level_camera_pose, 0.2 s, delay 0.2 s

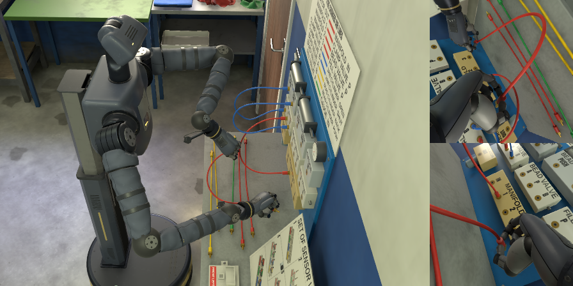R 245 1300 1019, 68 73 6, 48 -51 72, 3, tips 18 34 106, 18 58 108, 7 45 62, -10 43 55, -22 42 50. L 99 1212 1260, 50 63 60, -47 -38 80, 2, tips 18 -34 106, 20 -58 108, 6 -45 62, -10 -43 55, -22 -42 50. Base. Camera 2197, 1 68 73, 100 -1 0
R561825505568573506548449572003t500500500i500500500m500500500r500500500l500500500 L525803565550563560453462580002t500500500i500500500m500500500r500500500l500500500 B500500500

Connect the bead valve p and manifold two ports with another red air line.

R565822514571564529525439575000t502519488i504482487m500499500 L545797553559563550477453585000t502481489i502518487m500500501l501500500
